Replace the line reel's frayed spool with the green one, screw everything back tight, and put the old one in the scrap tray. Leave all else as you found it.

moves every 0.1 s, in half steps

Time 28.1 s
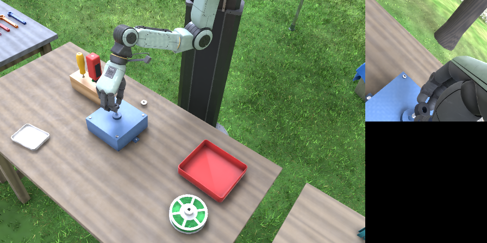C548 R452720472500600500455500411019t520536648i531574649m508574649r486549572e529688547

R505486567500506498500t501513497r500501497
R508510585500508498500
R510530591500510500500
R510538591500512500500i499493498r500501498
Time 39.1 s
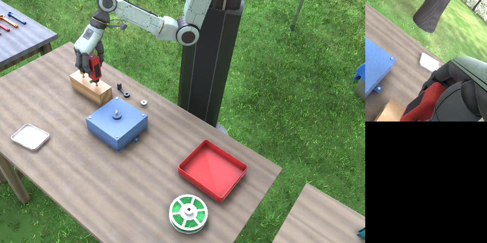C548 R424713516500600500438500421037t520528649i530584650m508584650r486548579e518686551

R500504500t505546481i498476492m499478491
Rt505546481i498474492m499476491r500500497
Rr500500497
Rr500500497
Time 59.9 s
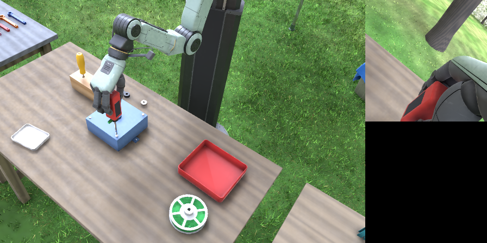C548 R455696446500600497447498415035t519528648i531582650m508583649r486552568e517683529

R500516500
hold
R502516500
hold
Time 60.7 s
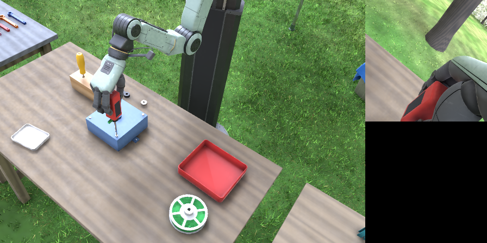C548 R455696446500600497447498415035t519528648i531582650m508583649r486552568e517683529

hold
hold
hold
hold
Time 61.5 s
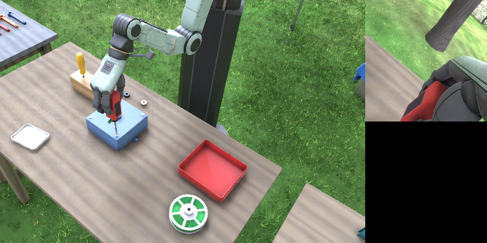C548 R455696446500600497447498415035t519528648i531582650m508583649r486552568e517683529

hold
hold
R500514502
R500502502
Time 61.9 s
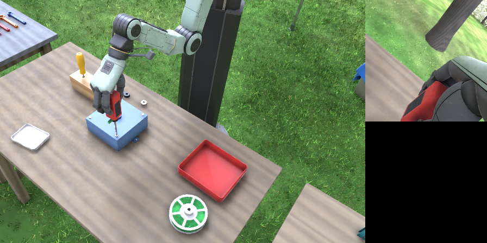C548 R455696446500600497447498415035t519528648i531582650m508583649r486552568e517683529

R500488500
R500476498
R496468504t504541485i498479494m499480492
R474474524
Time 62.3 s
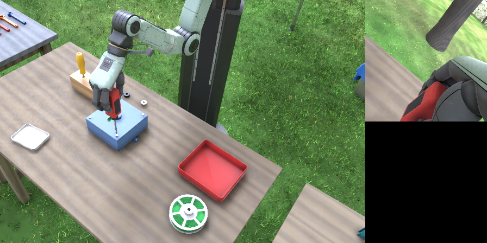C548 R454692446501600498447498415036t519528648i531582650m508583650r486552568e515682528

R447484544
R432494551t504539486
R430500553
R432502553t504538487i497480494m499481493
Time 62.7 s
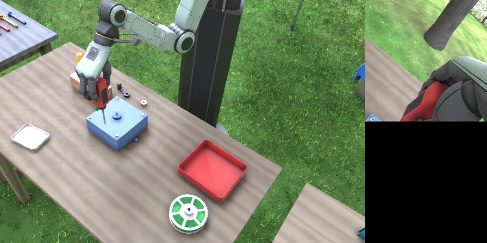C548 R441691456501600497447498415036t518528648i531582650m508583650r486552568e509681530

R434500554
R438504550
R447510544
R466506526
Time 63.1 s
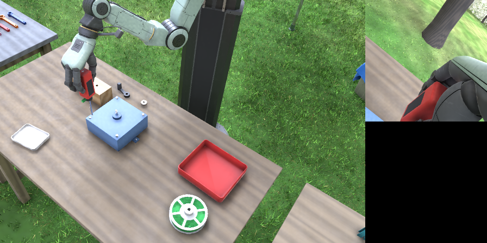C548 R427692467501600497447498415036t518528648i531583650m508583650r486552568e503680533

R489500507
hold
hold
hold
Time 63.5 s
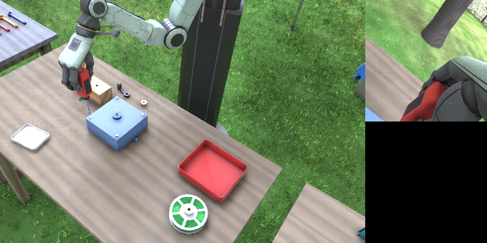C548 R426692468501600498447498415036t518528648i531582650m508583650r486552568e502679533

hold
R502498502
hold
R502496500
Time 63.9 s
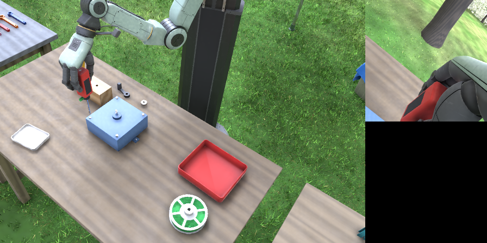C548 R426693468501600498447498415036t518528648i531582650m508583650r486552568e502680533

hold
hold
R500508500
R498518500
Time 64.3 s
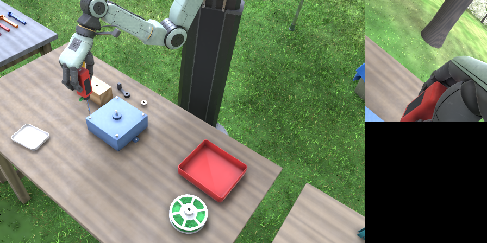C548 R426693468501600498447498415036t518528648i531582650m508583650r486552568e502680533

R500518500
R500514500500500502500
R502520500
R502524500
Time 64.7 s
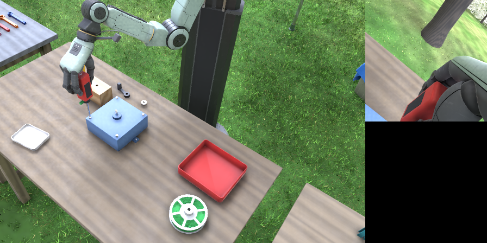C548 R426697468500600497447498415036t518528648i531583650m508583650r486552568e504680534

R502522502
Rt505540486i498479494m499480492
R500520500t505541485m499479492
Rt505542484i497478493
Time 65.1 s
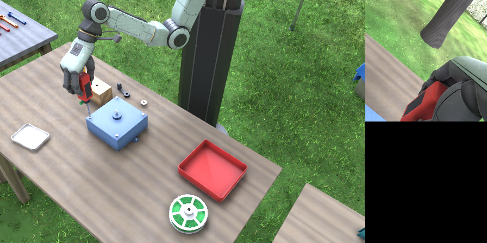C548 R426697468499600497447497415035t518528648i531582650m509583650r486552568e504680534

hold
hold
R502518500
R502516500
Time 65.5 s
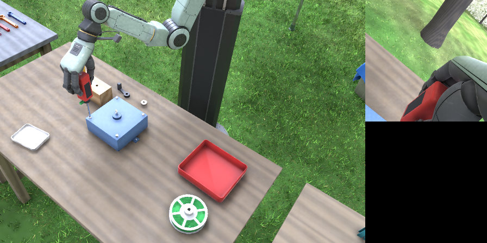C548 R426697468499600497447497415035t518529648i530583650m508583650r486552568e504680534

hold
hold
hold
hold
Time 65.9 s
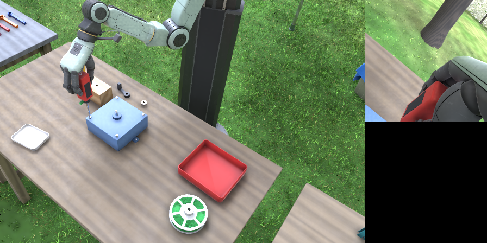C548 R426697468499600497447497415035t518529648i530583650m508583650r486552568e504680534

R500516500
hold
hold
R502516502
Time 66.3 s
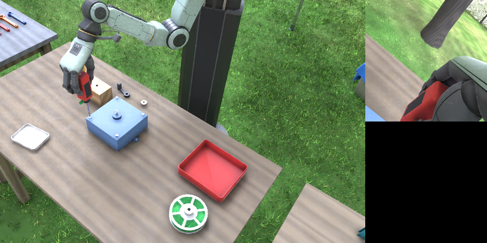C548 R426697468499600497447497415035t518529648i530583650m508583650r486552568e504680534

hold
R502516500
hold
hold
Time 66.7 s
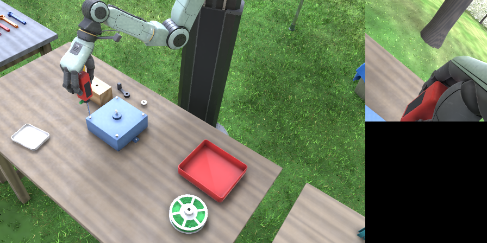C548 R426696468499600497447497415035t518529648i530583650m508583650r486552568e504680534

hold
R500516500
hold
R502516502
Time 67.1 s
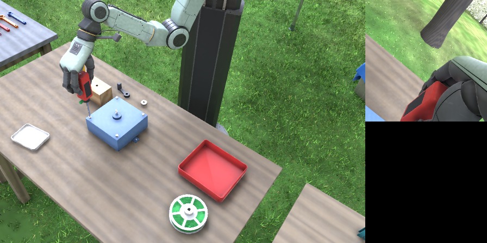C548 R426696468499600497447497415035t518529648i530583650m508583650r486552568e504680534

R502516502
hold
R502516500
hold
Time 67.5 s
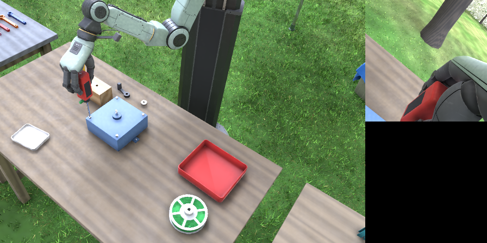C548 R426696468499600497447497415035t519529648i530583650m508583650r486552568e504680534

hold
hold
hold
hold
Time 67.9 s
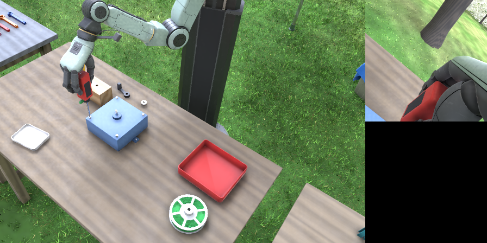C548 R426696468499600497447497415035t519529648i530583650m508583650r486552568e504680534

hold
hold
hold
hold
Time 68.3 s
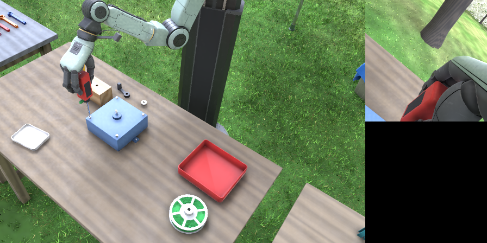C548 R426696468499600497447497415035t519529648i530583650m508583650r486552568e504680534

hold
hold
hold
hold
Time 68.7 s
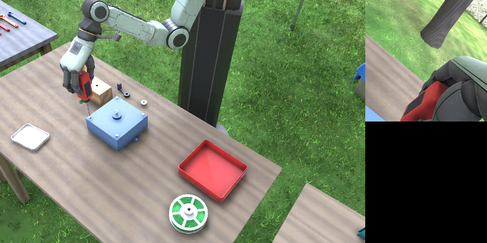C548 R426696468499600497447497415035t519529648i530583650m508583650r486552568e504680534

hold
R500502500
R500488500
R500476500
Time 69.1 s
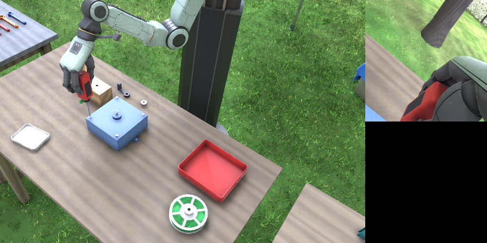C548 R426695468500600498447498415036t519528648i530583650m508583650r486552568e503680534

R499468508
R499474540500502500500t504541485i498479494m499480492
R499484572500504500500
R500496588500506500500
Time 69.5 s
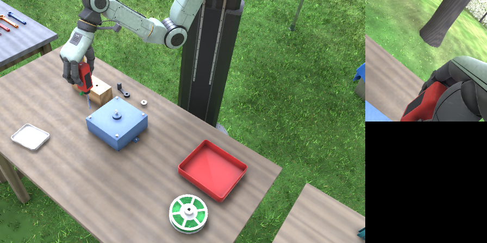C548 R426690476500600498446498416036t518528648i531583650m509583650r486552568e503680536

R498502590500506500500t504539486i498480494
R498502590500506498500
R498502590500506498500
R498502590502506500500t504538487m498481493
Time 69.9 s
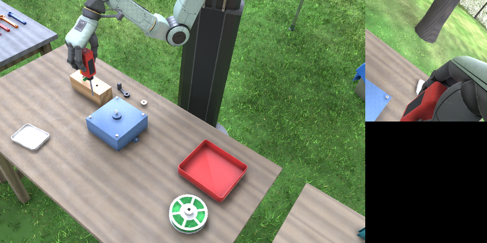C548 R425691496500600497442497419036t518528648i531582650m509583650r486552568e507683545

R500504588502506500500i497481494
R498506584502506500500
R499512574502504498500
R499508544i498480494
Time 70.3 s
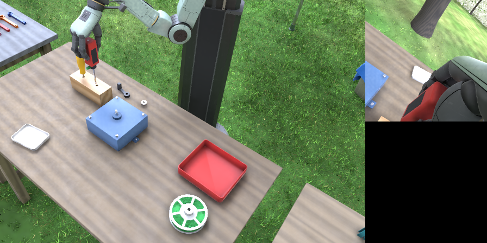C548 R424693514500600497438498421036t518528648i530583650m507583650r486552568e510684551

hold
hold
R500498498
R500500500
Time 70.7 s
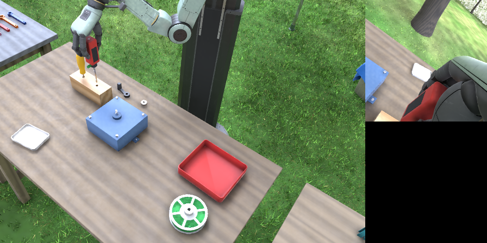C548 R424693516500600498438498421036t518528648i531583650m507583650r486552568e510684551

R500508500
R500516498500502502500
R500520498
R502518500500500500500
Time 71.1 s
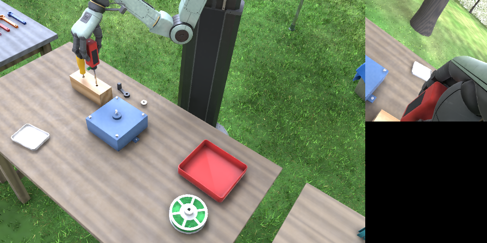C548 R424697516499600498438498422036t518528648i531583650m507583650r486552568e512685551

R502516500
R502514500
R500508500
hold
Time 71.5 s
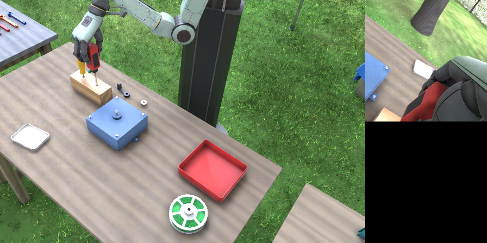C548 R424700516500600498438498422036t518528648i531583650m507583650r486552568e514685551

hold
R502508500
R502520500
R502524500
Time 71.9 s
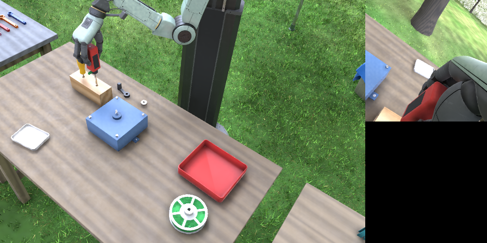C548 R424702516500600498438498422036t518528648i531583650m507583650r486552568e515686551

R500522500
R500522500
R500524500
R500524502
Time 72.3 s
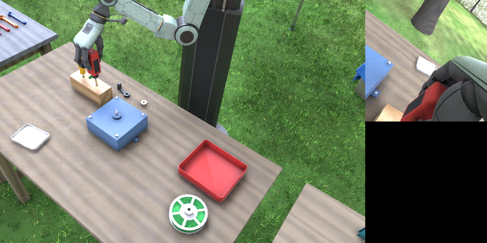C548 R424708516500600498438498422036t518528648i531583650m507583650r486552568e517686552

R502522502
R502518500
R500514500t502530491i499485496m500485495
R500508500t500510498i500495499m500495499
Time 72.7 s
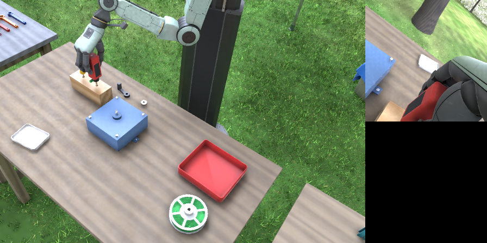C548 R424713516500600498438498422036t518528648i531583650m508583650r486552568e519687552

R500504500t500499500i500501500m499500500
Rm499501500
Ri500501500
Rt501500500i500501500m500501500
Rt501498500i500503500m500503500
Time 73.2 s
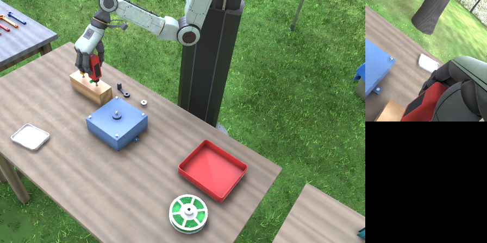C548 R424713516499600498438498422041t518526649i531585650m507585650r486552568e519687552

Rt501494500i500507500m501507500r500499503
Rt501491500i500509500m501510500r500499506
Ri500508500r500499506
Rt500496500i500504500m500503500r500499507
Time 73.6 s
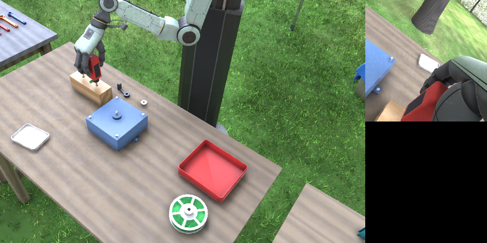C548 R424713516500600498438498422057t519518649i531593650m508594650r486550573e519687552

Rr500499506
Rt500501500r500498505
hold
hold
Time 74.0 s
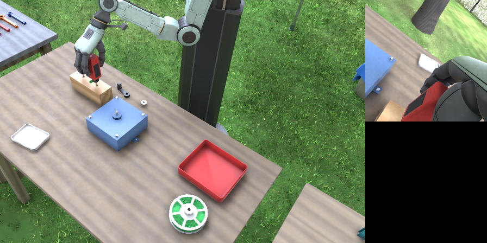C548 R424713516500600498438498422058t519518649i531595650m508595650r486548579e519687552

hold
R500488500
R500450500
R500416500
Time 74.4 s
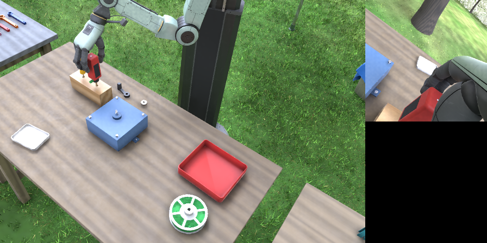C548 R424706516499600498438498422058t519518649i531595650m508594650r486548579e517686552

R500402500
R500410500
R500446500
hold
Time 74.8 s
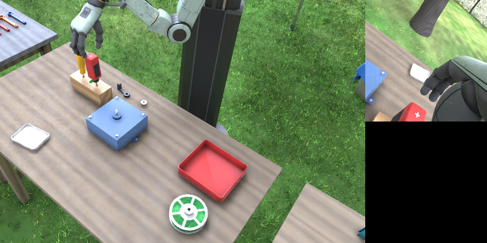C548 R424691516499600498438498422058t519518649i531595650m508594650r486548579e509684551

hold
R502500500
hold
R500500500t500496501i498505501m500493497
Rt500486502i495516502m499478484
Rt500476501i494525500m499464463
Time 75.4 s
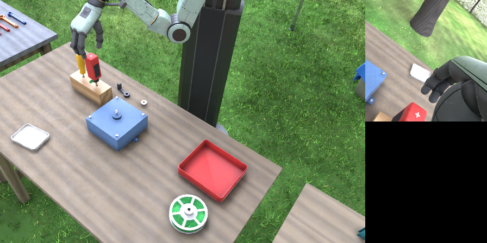C548 R424691516500600498438498422062t519513650i529601652m507586646r486548579e509684551

Rt500475498i493524497m500466447
Rt501482497i493514496m501481458
Rm501494477
Rm501499492
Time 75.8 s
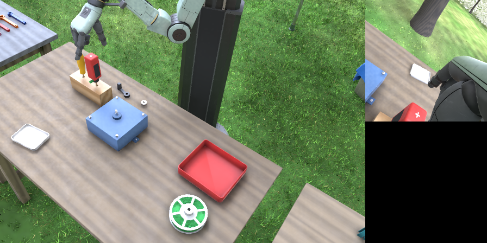C548 R424691516499600498438498422081t520487648i520622650m507553593r486548579e509684551

hold
R505502492t500502500i500498500
R520508465t500505501i500495500
R536518438t500508501i500493500
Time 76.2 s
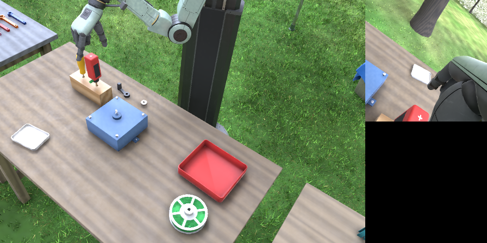C548 R426692513500600498438498422076t520489648i520615651m508552590r486548579e511684550

R543538427502498500500t499510501i499494499
R545556425t499511500
R545564425t500511500i500495499
R545564427t500511500i500493500
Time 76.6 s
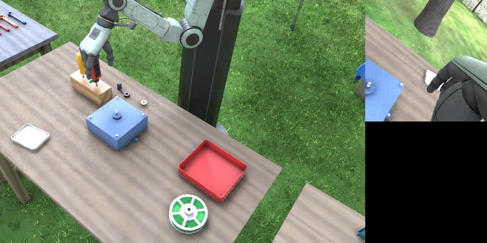C548 R436703497500600499438499421059t519502649i519609650m508552590r486548579e522687548

R543564429500500500500t500510498i500491496
R543564427t500511492i500490490
R543566427500498500500t501511485i501490485
R541568431t502510482i502491484
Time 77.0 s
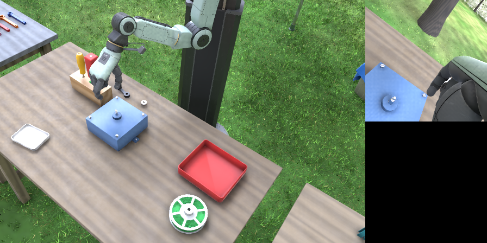C548 R446717481500600500439501421038t520517642i520595641m508552590r486548579e530688548

R532574446t501504490i501496492
R523570463t501504494i500499499
R513544483i500499499
R504514494i501498498
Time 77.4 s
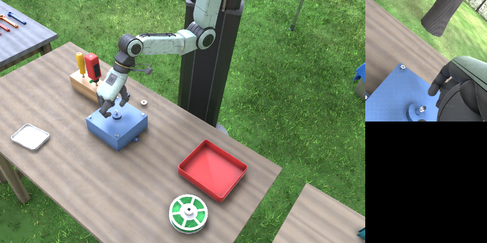C548 R451731472500600500439501421029t522523630i521591633m508552590r486548579e533688549

Rt501500499
Rt500500499
hold
hold
R500510502
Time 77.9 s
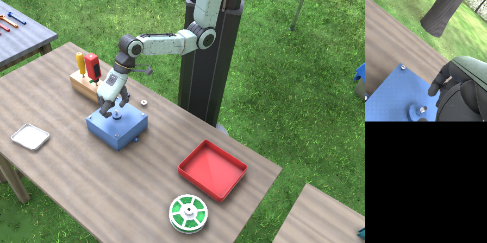C548 R451731472500600500439500421028t522524628i522589631m508552590r486548579e533688549

R500526502
R502530502
R502522500i500499499
R500516500t500503500i500496499
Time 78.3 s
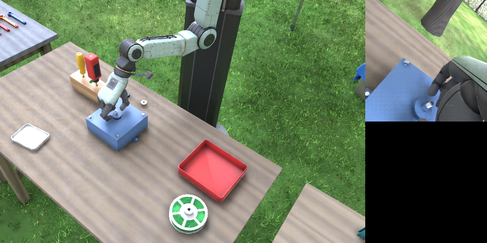C548 R451736472500600500439500421027t522524628i522589631m508552590r486548579e534689550

R500510500t501507501i501492500
Rt500510500i501490500
R500502500t501510500i501494500
Rt500507500i500495500
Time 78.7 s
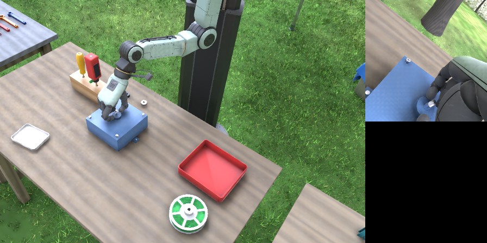C548 R451737472500600500439500421016t522531629i523581631m508552590r486548579e534689550

Rt500498499i500497499
Rt500498498i500496498m500500497r500500498
Ri501496498r500501497
Rt501502499i501495499m500500496
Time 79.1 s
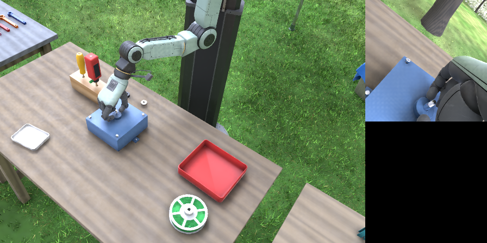C548 R451737472500600500439500421017t522529628i523579630m508552587r486548578e534689550

R502498502r500501497
R502496502i500496500m500500498
R502496500t500502499
R500494500t500502499i501495498m500500498
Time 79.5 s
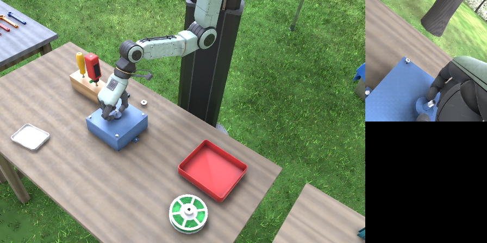C548 R451737472500600500439500421016t523531629i523579631m508552585r486549575e534689550

R500492500t500504499i501493498r500500499
R500490500
R500490500t500506498i502491497m500501498r500500498
R500488500
